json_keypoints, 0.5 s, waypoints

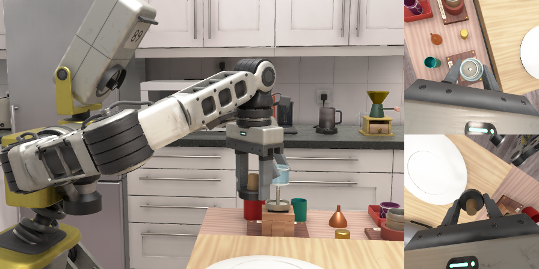R 466 -142 164, 0 0 -100, -74 67 0, 53. L 492 67 156, 49 -17 -86, -33 -95 0, 46. Base. Camera 600 -1003 397, -26 96 -15, 97 26 -1
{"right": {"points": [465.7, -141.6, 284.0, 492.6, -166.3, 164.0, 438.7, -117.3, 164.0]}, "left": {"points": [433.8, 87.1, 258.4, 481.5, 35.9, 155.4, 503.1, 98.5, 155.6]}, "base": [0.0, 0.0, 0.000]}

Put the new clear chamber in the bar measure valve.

{"right": {"points": [465.7, -141.6, 284.2, 488.8, -162.9, 164.2, 442.3, -120.7, 164.1]}, "left": {"points": [433.6, 86.8, 210.8, 482.1, 37.7, 108.0, 502.2, 95.8, 108.1]}, "base": [-0.2, 0.0, 0.000]}
